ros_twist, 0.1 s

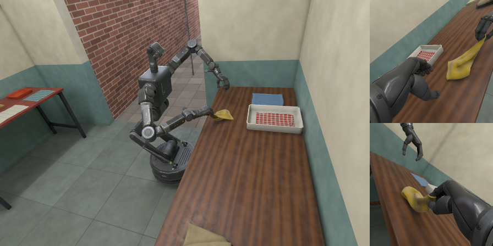R 488 -116 102, 39 47 -79, 56 56 61, 0, tips 19 47 122, 20 59 127, 4 51 123, -12 48 122, -28 51 109. L 535 176 175, 10 -27 -96, -80 56 -24, 58, tips 15 -10 124, 21 -84 125, 4 -83 125, -13 -84 121, -27 -86 109. Base. Camera 829 -1388 986, -33 74 -58, 94 31 -13

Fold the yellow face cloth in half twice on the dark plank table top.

right_twist: {linear: {x: -0.071, y: -0.065, z: -0.059}, angular: {x: 0.15, y: -0.11, z: 0.04}}
right_gripper: {position: 0.000}
right_thumb: {thumb_x: 0.000, thumb_y: 0.000, thumb_z: 0.000}
right_index: {index_x: 0.000, index_y: 0.000, index_z: 0.000}
right_middle: {middle_x: 0.000, middle_y: 0.000, middle_z: 0.000}
right_ring: {ring_x: 0.000, ring_y: 0.000, ring_z: 0.000}
right_little: {little_x: 0.000, little_y: 0.000, little_z: 0.000}
left_twist: {linear: {x: 0.021, y: -0.030, z: -0.016}, angular: {x: 0.36, y: 0.12, z: -0.22}}
left_gripper: {position: 0.059}
left_thumb: {thumb_x: 0.000, thumb_y: 0.000, thumb_z: 0.000}
left_index: {index_x: 0.000, index_y: 0.000, index_z: 0.000}
left_middle: {middle_x: 0.000, middle_y: 0.000, middle_z: 0.000}
left_ring: {ring_x: 0.000, ring_y: 0.000, ring_z: 0.000}
left_little: {little_x: 0.000, little_y: 0.000, little_z: 0.000}
cmd_vel: {linear: {x: 0.000, y: 0.000}, angular: {z: 0.00}}
